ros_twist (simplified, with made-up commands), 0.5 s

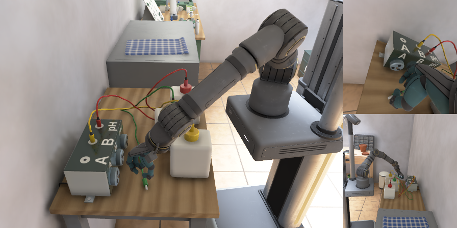R 527 230 58, 3 22 -97, 70 -70 -14, 9, tips 14 23 90, 15 53 91, 5 37 62. Base. Camera 522 714 591, -13 -81 -57, -99 15 1

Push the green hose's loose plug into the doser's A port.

twist: {linear: {x: -0.002, y: -0.015, z: 0.011}, angular: {x: 0.19, y: 0.19, z: 0.68}}
gripper: {position: 0.010}
thumb: {thumb_x: 0.000, thumb_y: -0.003, thumb_z: 0.001}
index: {index_x: -0.002, index_y: 0.006, index_z: 0.002}
middle: {middle_x: 0.000, middle_y: 0.000, middle_z: 0.002}
cmd_vel: {linear: {x: 0.000, y: 0.000}, angular: {z: 0.000}}
